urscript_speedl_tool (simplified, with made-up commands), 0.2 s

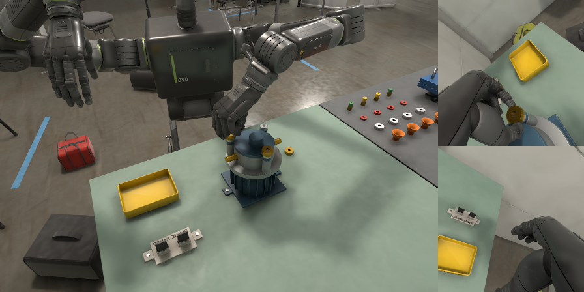R -299 288 558, 0 100 0, 17 0 -99, 96, tips 15 -12 123, 21 106 124, 4 106 125, -13 107 122, -28 104 102. L 7 441 565, 0 100 0, 92 0 40, 12, tips 15 -27 124, 16 -66 125, 7 -43 72, -10 -40 64, -21 -39 57. Base. Camera 1417, -3 65 76, 100 5 0

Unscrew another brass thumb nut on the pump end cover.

right: speedl(in_tool([0.001, -0.003, -0.002, 0.00, 0.00, 0.00]), a=5)
right: rq_move(0)
right: set_thumb([0.000, 0.000, 0.000])
right: set_index([0.000, 0.000, 0.000])
right: set_middle([0.000, 0.000, 0.000])
right: set_ring([0.000, 0.000, 0.000])
right: set_little([0.000, 0.000, 0.000])
left: speedl(in_tool([0.002, 0.004, 0.002, 0.00, -0.02, -1.60]), a=5)
left: rq_move(255)
left: set_thumb([0.004, -0.007, 0.003])
left: set_index([0.000, 0.000, 0.000])
left: set_middle([0.000, -0.001, -0.014])
left: set_ring([0.000, 0.000, -0.010])
left: set_little([0.003, -0.003, -0.007])
set_base([0.000, 0.000, 0.00])
